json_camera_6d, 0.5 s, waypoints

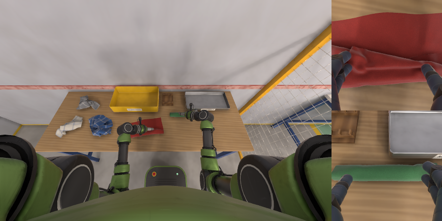R 182 15 911, 1 -14 99, 99 -10 -2, 118, tips 0 -68 146, 12 67 147, -12 67 147. L -174 151 888, 1 17 99, 100 -3 0, 118, tips 0 68 145, 12 -67 147, -12 -67 146. Base. Head 0 58. Camera 881, 0 -53 -85
{"right": {"position": [0.182, 0.015, 0.911], "rotation": [-0.101, -0.985, -0.140, 0.995, -0.099, -0.022], "gripper": 0.118, "thumb": [0.000, -0.068, 0.146], "index": [0.012, 0.067, 0.147], "middle": [-0.012, 0.067, 0.147]}, "left": {"position": [-0.174, 0.151, 0.888], "rotation": [-0.028, -0.985, 0.171, 1.000, -0.029, -0.001], "gripper": 0.118, "thumb": [0.000, 0.068, 0.145], "index": [0.012, -0.067, 0.147], "middle": [-0.012, -0.067, 0.146]}, "base": [0.000, 0.000, 0.000], "head": [-0.001, 1.014]}

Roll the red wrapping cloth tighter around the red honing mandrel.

{"right": {"position": [0.182, 0.015, 0.911], "rotation": [-0.101, -0.985, -0.140, 0.995, -0.099, -0.022], "gripper": 0.118, "thumb": [0.000, -0.068, 0.146], "index": [0.012, 0.067, 0.146], "middle": [-0.012, 0.067, 0.147]}, "left": {"position": [-0.173, 0.166, 0.894], "rotation": [-0.041, -0.984, 0.172, 0.999, -0.036, 0.031], "gripper": 0.118, "thumb": [0.000, 0.069, 0.145], "index": [0.012, -0.066, 0.147], "middle": [-0.012, -0.067, 0.147]}, "base": [0.000, 0.000, 0.000], "head": [-0.001, 1.013]}
